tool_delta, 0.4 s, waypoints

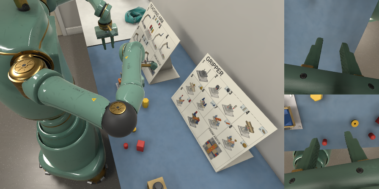R -36 663 567, -1 100 0, 46 1 -89, 48. L -183 689 918, 0 100 1, -95 0 -31, 33. Base. Camera 847, 0 77 64, 100 0 0

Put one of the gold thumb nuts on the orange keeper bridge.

R471576625499500488500 L500500500500500500500 B500500500
